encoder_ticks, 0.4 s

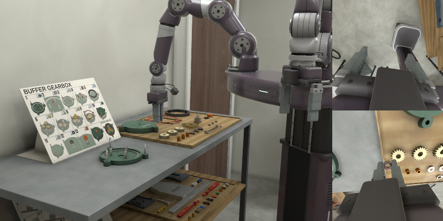R joints 39 37 31 99 -3 13 13, 328 -411 102, -1 0 -100, -76 -65 1, 20. L joints 39 -1 22 132 0 27 -39, 248 340 274, 0 0 -100, 0 -100 0, 94. Torso joints 867. Base. Camera 980 1118 483, -40 -89 -20, -91 41 1
2495,2470,2404,3175,2019,2196,2190,20,2492,2038,2301,3548,2047,2351,1605,94,867,0,0,2048

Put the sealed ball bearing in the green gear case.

2334,2524,2364,3090,2050,2264,2326,0,2493,2039,2301,3548,2048,2352,1603,94,867,0,0,2048
